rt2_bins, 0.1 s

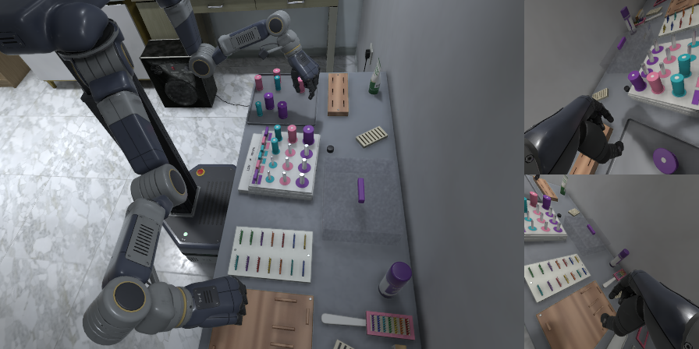R 372 -632 247, 0 0 -100, 92 40 0, 17, tips 15 24 124, 15 69 126, 6 44 74, -10 40 66, -21 39 60. L 500 91 119, 0 -1 -100, -77 64 -1, 24, tips 15 -20 124, 15 -74 125, 6 -43 74, -10 -41 65, -22 -39 59. Base. Camera 529 -756 881, -15 55 -82, 99 9 -12

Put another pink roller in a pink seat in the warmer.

0 128 128 128 128 128 128 209 128 128 128 128 128 128 128 128 128 128 128 128 128 128 128 126 148 125 128 128 128 191 128 128 128 128 128 128 128 128 128 128 129 129 128 128 128 128 128 128
